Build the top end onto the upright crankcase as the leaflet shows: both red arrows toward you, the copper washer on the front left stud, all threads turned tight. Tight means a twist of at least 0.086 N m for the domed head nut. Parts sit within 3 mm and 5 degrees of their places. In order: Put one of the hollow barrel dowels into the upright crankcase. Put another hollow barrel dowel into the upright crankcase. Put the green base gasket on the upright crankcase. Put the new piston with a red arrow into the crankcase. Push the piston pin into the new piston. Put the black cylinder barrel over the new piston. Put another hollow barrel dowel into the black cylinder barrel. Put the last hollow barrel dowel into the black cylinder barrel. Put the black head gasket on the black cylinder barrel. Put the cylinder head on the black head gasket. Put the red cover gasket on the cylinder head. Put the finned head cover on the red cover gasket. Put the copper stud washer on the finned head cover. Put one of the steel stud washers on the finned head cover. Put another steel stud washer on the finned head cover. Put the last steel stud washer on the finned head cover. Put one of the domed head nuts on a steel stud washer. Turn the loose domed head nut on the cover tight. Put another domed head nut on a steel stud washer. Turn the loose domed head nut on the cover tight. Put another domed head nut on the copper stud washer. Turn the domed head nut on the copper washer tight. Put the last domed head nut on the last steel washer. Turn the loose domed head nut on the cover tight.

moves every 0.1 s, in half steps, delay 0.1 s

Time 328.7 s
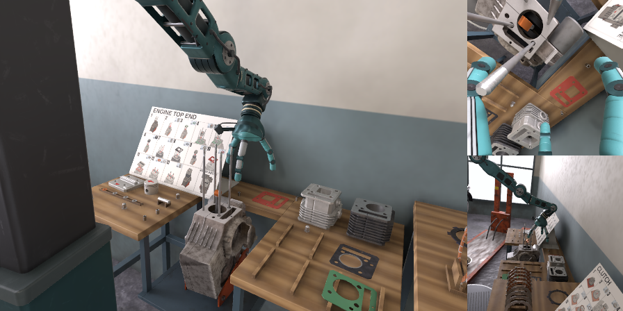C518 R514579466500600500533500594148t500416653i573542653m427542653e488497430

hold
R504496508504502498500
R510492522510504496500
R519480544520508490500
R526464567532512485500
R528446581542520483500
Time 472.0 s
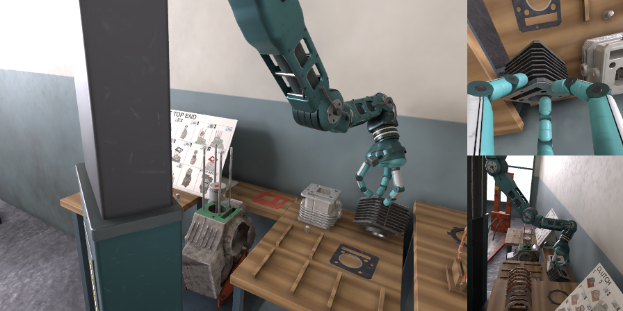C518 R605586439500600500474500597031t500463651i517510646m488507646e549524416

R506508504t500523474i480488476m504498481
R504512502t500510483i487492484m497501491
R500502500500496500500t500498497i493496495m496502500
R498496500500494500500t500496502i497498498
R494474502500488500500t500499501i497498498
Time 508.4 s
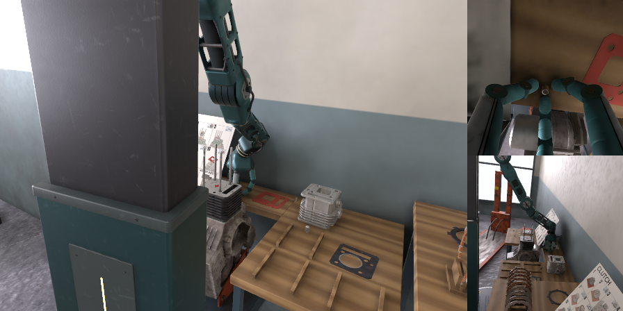C518 R511616498500600500564500423024t500480652i517510652m482510653e499517438

Rt500504500i496498500m505497500
hold
Rt500505500i496498500m505497500
Rt500504500i496497500m505497500
Rt500504500i496498500m505497500
Rt500504500i496497500m505497499
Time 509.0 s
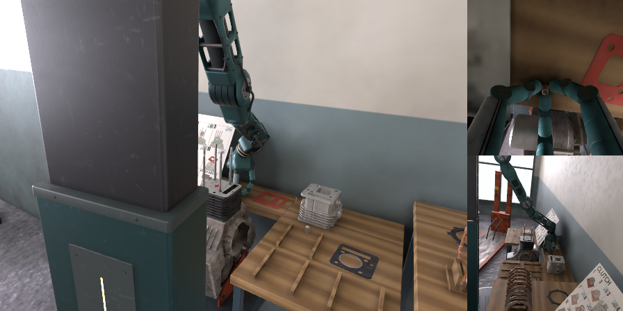C518 R511616498500600500564500423013t500486652i513508653m488507653e499517438

Rt500505500i495497500m505497499
Rt500501499i497499498m503498498
Rt500504498i493496496m507496496
Rt500506496i491495494m510494494
Ri492495495m509495495
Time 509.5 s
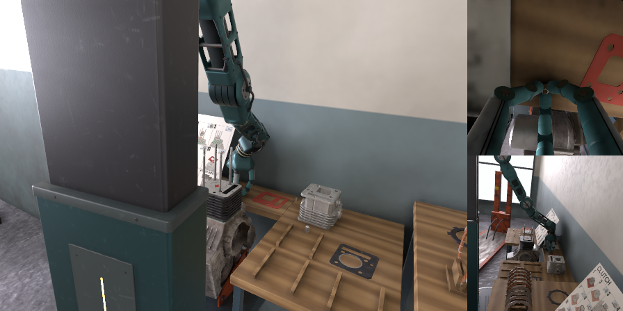C518 R511616498500600500564500423006t500488653i510506653m491505653e499517438

hold
hold
R500496500
R500488502
R500480502
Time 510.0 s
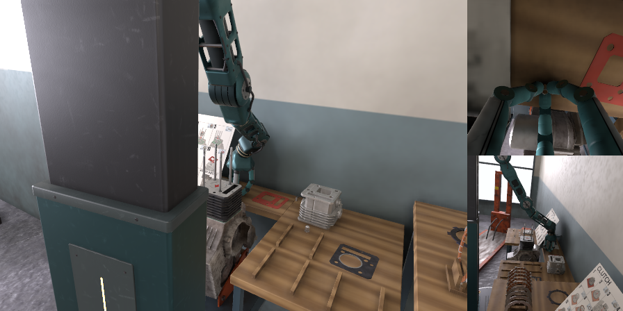C518 R511615498500600500564500423005t500488652i510506652m491505653e499517438

R500468502
R500458500
R500458498
R500468496
R500480498
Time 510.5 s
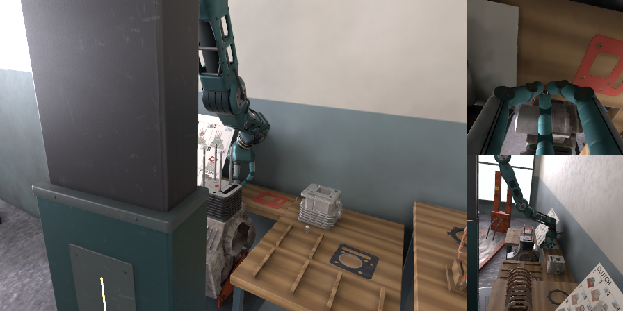C518 R511607498500600500564500423005t500488652i510506652m491505653e495521431

hold
hold
hold
hold
R500494496
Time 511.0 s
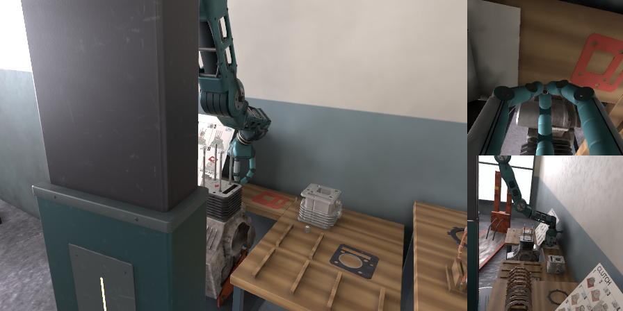C518 R511604498500600500564500423005t500488652i510506652m491505653e495522429

R500484492
R498470484500502500500
R497456476
R497442464500504500500
R497430456500504500500
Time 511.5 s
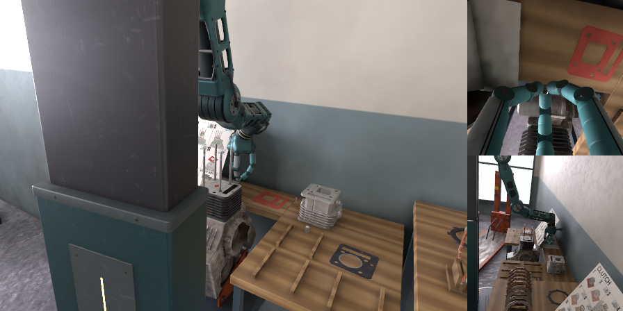C518 R510597494500600500563500423005t500488652i510506652m491505653e493524424

R495420450500506500500
R493414448498506500500
R491410444498506500500
R489406440498508500500
R487402434498508502500
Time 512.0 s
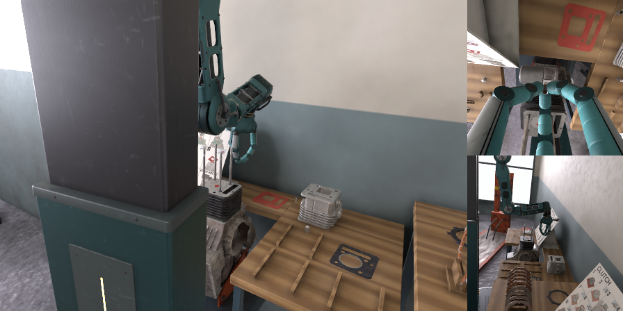C518 R509575480500600501559500419005t500488652i510506652m491505653e486528411

R482404430498508502500
R480418426498508500500
R476438425498508500500
R479464434498508500500
R481486448498506500500
